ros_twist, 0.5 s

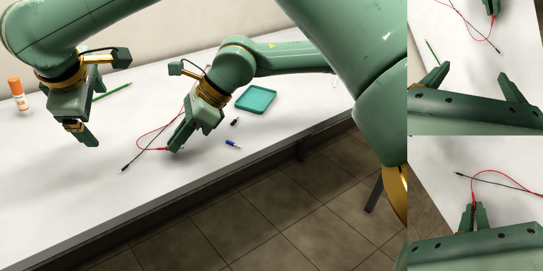R 548 234 33, 19 55 -81, 87 -47 -12, 8. L 596 366 127, 36 -32 -88, -73 49 -48, 100. Camera 74 494 460, 65 -46 -60, -56 -83 2

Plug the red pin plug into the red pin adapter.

right_twist: {linear: {x: 0.004, y: -0.005, z: -0.033}, angular: {x: -0.09, y: -0.19, z: 0.12}}
right_gripper: {position: 0.000}
left_twist: {linear: {x: 0.034, y: 0.036, z: 0.030}, angular: {x: 0.08, y: 0.11, z: 0.01}}
left_gripper: {position: 0.110}
